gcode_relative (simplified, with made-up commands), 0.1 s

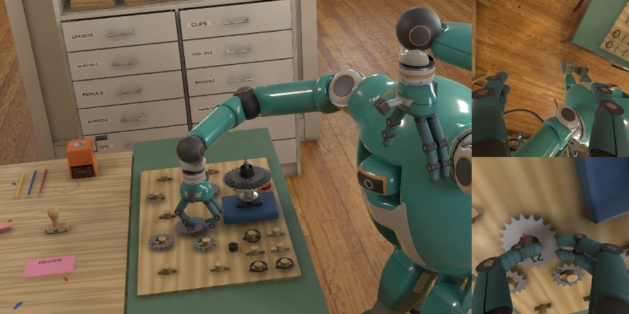R 492 -316 23, -2 2 -100, -77 64 3, 20, tips 0 -21 130, 12 16 131, -12 16 130. L 302 320 470, 0 0 -100, 0 -100 0, 126, tips 0 75 145, 12 -74 147, -12 -74 147. Base. Camera 1024 1226 1092, -34 -81 -47, -90 42 -7

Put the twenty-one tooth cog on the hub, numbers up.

T1 G91 G1 X-0.1 Y-1.0 Z6.2 A0.0 B0.0 C0.0 S5.5
